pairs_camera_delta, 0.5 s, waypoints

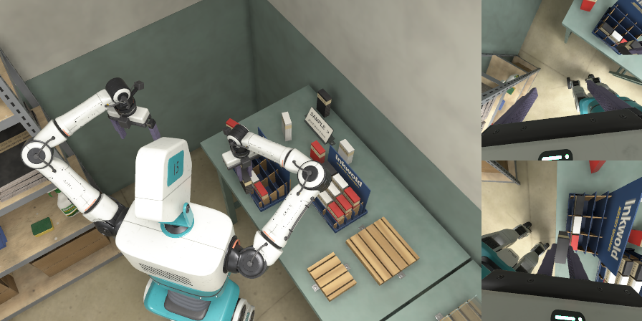R 15 56 1748, 8 53 84, 90 -40 16, 27. L -350 -76 1626, 8 53 84, 94 23 -24, 128. Base. Camera 1716, -8 -53 -84

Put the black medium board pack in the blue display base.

R: position x=+0 y=+0 z=-1 rotation rx=+0.0 ry=+0.1 rz=-0.1 grip=-27 | L: position x=+1 y=+0 z=+1 rotation rx=+0.0 ry=+0.0 rz=+0.0 | base forward=+31 left=+1 turn_left=+1.1
